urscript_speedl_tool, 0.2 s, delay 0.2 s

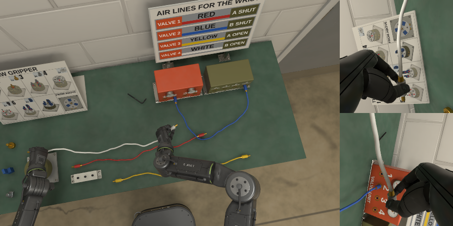R 5 1099 191, 56 64 53, -70 3 71, 2, tips 14 30 104, 13 51 106, 6 38 52, -8 36 47, -18 35 43. L -561 1082 91, -73 63 27, -37 -4 -93, 1, tips 20 -31 104, 13 -50 106, 6 -38 53, -8 -36 47, -18 -35 43. Base. Camera 1263, 0 97 23, 100 0 0

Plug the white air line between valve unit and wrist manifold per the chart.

speedl(in_tool([0.002, -0.001, -0.001, -0.01, -0.03, -0.04]), a=5) # right
rq_move(255) # right
set_thumb([0.000, 0.000, 0.000]) # right
set_index([0.000, 0.000, 0.000]) # right
set_middle([0.000, 0.000, 0.000]) # right
set_ring([0.000, 0.000, 0.000]) # right
set_little([0.000, 0.000, 0.000]) # right
speedl(in_tool([-0.001, 0.001, -0.004, 0.02, 0.00, 0.02]), a=5) # left
rq_move(255) # left
set_thumb([-0.012, 0.022, 0.014]) # left
set_index([-0.005, -0.015, 0.010]) # left
set_middle([0.000, 0.000, 0.000]) # left
set_ring([0.000, 0.000, 0.000]) # left
set_little([0.000, 0.000, 0.000]) # left
set_base([0.000, 0.000, 0.00])
